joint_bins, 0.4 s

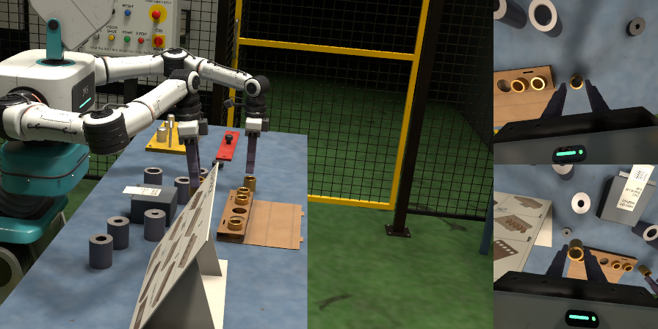R joints 98 34 -82 103 -89 97 -115, 477 -128 174, 16 1 -99, -6 100 0, 39. L joints 98 30 -103 59 100 -85 29, 601 254 84, 0 0 -100, -1 100 0, 47. Torso joints 366. Base. Camera 672 -1756 825, -4 94 -34, 99 7 8

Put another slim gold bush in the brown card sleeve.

127 74 122 47 121 117 67 56 128 128 128 128 128 128 128 94 128 128 128 128
